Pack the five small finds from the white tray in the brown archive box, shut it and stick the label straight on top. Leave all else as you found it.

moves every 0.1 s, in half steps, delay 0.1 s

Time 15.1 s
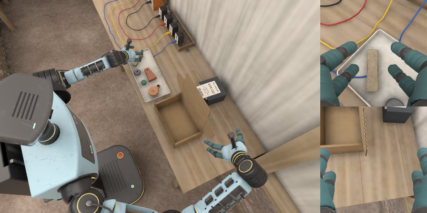C566 R564715307488574566594487531112t519434631i519566631m481566631r481434631e510699230 L467754447537563568588500453044t519530631i519470631m481470631r481530631e375736387

hold
hold
hold
L501516506
L504536513
L506556517e508504498
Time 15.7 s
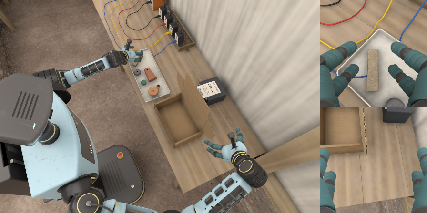C566 R564715307488574566594487531112t519434631i519566631m481566631r481434631e510699230 L467755447537563568588500453044t519530631i519470631m481470631r481530631e375736387

L507564514
L504562509
L502552504
L500534500
L497518499
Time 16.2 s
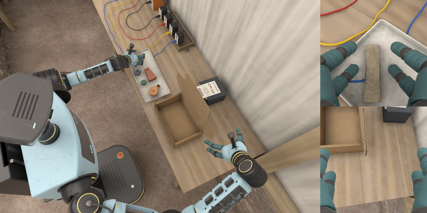C566 R564715307488574566594487531112t519434631i519566631m481566631r481434631e510699230 L469767450537563568588500453044t519530631i519470631m481470631r481530631e377737386

hold
Lt500494500i500506500m500506500r500494500
Lt500488500i500512500m500512500r500488500
Lt500488500i500512500m500512500r500488500
Lt500494500i500506500m500506500r500494500
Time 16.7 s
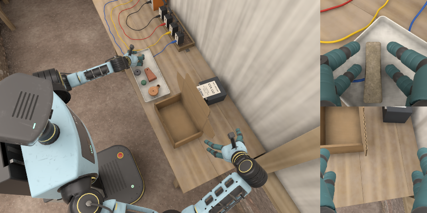C566 R564715307488574566594487531112t519434631i519566631m481566631r481434631e510699230 L469769450537563568588500453029t519522631i519477631m481477631r481523631e377738385

Lt500495499i500507498m500507498r500493498
Lt500492497i500512495m500513495r500487495
Lt500488495i500519492m500520492r500480492
Li500515494
hold
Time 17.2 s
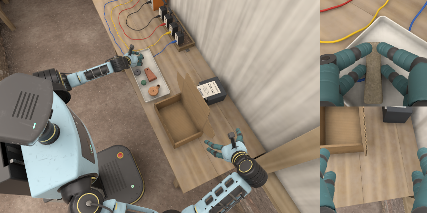C566 R564715307488574566594487531112t519434631i519566631m481566631r481434631e510699230 L469769450537563568588500453000t519509628i519494626m481482631r481518631e377738385

Li500503499
Lt500504502i500495503m500509497r500491497
Lt500508503i500489504m500503499r500497499
hold
Lt500501500i500499500m500511497r500490497
Lt500492497i500510496m500518493r500482493
Lt500491496i500513494m500519492r500481492
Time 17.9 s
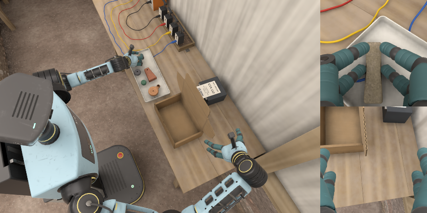C566 R564715307488574566594487531112t519434631i519566631m481566631r481434631e510699230 L469769450537563568588500453012t519515630i519487629m481481631r481519631e377738385

Li500509496
Lt500498499r500482493
Lt500504502i500495502m500509497r500491497
Lt500508503i500489504m500503499r500497499
hold
Lt500501500i500499501m500510497r500490497
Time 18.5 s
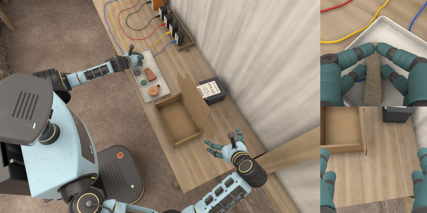C566 R564715307488574566594487531112t519434631i519566631m481566631r481434631e510699230 L469769450537563568588500453003t519512629i519492627m481482631r481518631e377738385

Lt500493497i500510496m500518493r500482493
Lt500491497i500513495m500519493r500481493
hold
Lt500497499i500504498
Lt500504502i500495502m500509497r500491497
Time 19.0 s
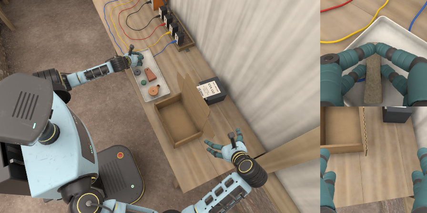C566 R564715307488574566594487531112t519434631i519566631m481566631r481434631e510699230 L469769450537563568588500453000t519509627i519496626m481482631r481518630e377738385

Lt500508503i500489504m500503499r500497499
hold
Lt500500499i500499501m500511497r500490497
Lt500492496i500510495m500518493r500482493
Li500513494m500519492r500481492
hold
